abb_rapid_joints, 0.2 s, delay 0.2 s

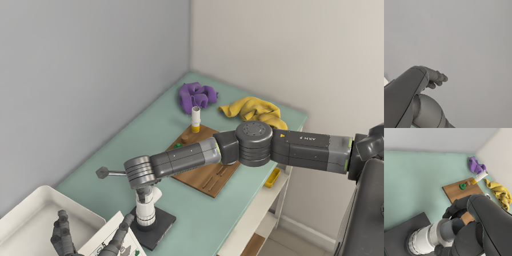R joints 83 -4 -87 43 48 -101 110, 611 -56 171, -1 1 -100, 42 -91 -1, 44, tips 15 17 124, 24 75 125, 7 76 125, -10 42 56, -22 42 51. L joints 30 38 16 120 69 -54 88, 484 280 521, 42 -89 17, -90 -43 -1, 96, tips 15 12 123, 21 -106 124, 4 -106 125, -13 -107 122, -28 -104 102. Torso joints 363. Base. Camera 139 614 1142, 32 -68 -66, -90 -44 2
T_ROB_R: MoveAbsJ [83.1,-4.2,-86.8,43.3,48.4,-101.1,110.0], vmax, fine, tool0;
T_ROB_R: g_MoveTo 43.6;
T_ROB_R: Set_thumb [15.0,17.0,124.4];
T_ROB_R: Set_index [24.0,75.3,125.2];
T_ROB_R: Set_middle [6.5,75.8,125.1];
T_ROB_R: Set_ring [-10.3,42.2,55.9];
T_ROB_R: Set_little [-21.9,42.1,51.1];
T_ROB_L: MoveAbsJ [30.0,37.9,15.8,120.0,68.7,-54.1,87.9], vmax, fine, tool0;
T_ROB_L: g_MoveTo 96.0;
T_ROB_L: Set_thumb [15.0,12.0,123.1];
T_ROB_L: Set_index [21.1,-105.6,124.2];
T_ROB_L: Set_middle [4.0,-106.2,125.3];
T_ROB_L: Set_ring [-12.6,-106.9,121.5];
T_ROB_L: Set_little [-28.1,-104.4,102.2];
Set_torso [363.0];
Set_base [0.0,0.0,0.0];

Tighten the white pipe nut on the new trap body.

T_ROB_R: MoveAbsJ [83.7,1.0,-88.9,53.3,49.0,-97.3,105.1], vmax, fine, tool0;
T_ROB_R: g_MoveTo 47.8;
T_ROB_R: Set_thumb [15.3,14.6,124.6];
T_ROB_R: Set_index [24.2,78.0,125.3];
T_ROB_R: Set_middle [6.6,78.3,125.4];
T_ROB_R: Set_ring [-10.3,41.2,55.9];
T_ROB_R: Set_little [-21.4,41.7,51.6];
T_ROB_L: MoveAbsJ [30.1,37.9,15.7,120.0,68.5,-54.2,88.1], vmax, fine, tool0;
